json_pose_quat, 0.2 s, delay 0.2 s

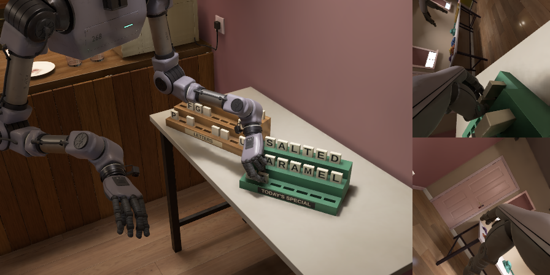R 422 -327 214, 38 -48 -79, 86 -13 49, 96, tips 15 -12 123, 26 105 124, 5 106 125, -16 106 122, -40 102 103. L 457 224 61, 52 11 -85, -12 99 6, 15, tips 15 -32 124, 22 -62 125, 5 -62 126, -12 -42 56, -28 -39 51. Base. Camera 1084 -851 965, -53 67 -52, 80 60 -4
{"right": {"position": [0.422, -0.327, 0.214], "rotation": [0.324, 0.751, 0.575, 0.006], "gripper": 0.096, "thumb": [0.015, -0.012, 0.123], "index": [0.026, 0.105, 0.124], "middle": [0.005, 0.106, 0.125], "ring": [-0.016, 0.106, 0.122], "little": [-0.040, 0.102, 0.103]}, "left": {"position": [0.457, 0.224, 0.061], "rotation": [0.271, -0.051, 0.960, 0.044], "gripper": 0.015, "thumb": [0.015, -0.032, 0.124], "index": [0.022, -0.062, 0.125], "middle": [0.005, -0.062, 0.126], "ring": [-0.012, -0.042, 0.056], "little": [-0.028, -0.039, 0.051]}, "base": [0.000, 0.000, 0.000]}

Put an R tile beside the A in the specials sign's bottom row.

{"left": {"position": [0.455, 0.225, 0.074], "rotation": [0.269, -0.056, 0.961, 0.042], "gripper": 0.018, "thumb": [0.015, -0.029, 0.124], "middle": [0.005, -0.062, 0.125], "ring": [-0.012, -0.042, 0.057]}}
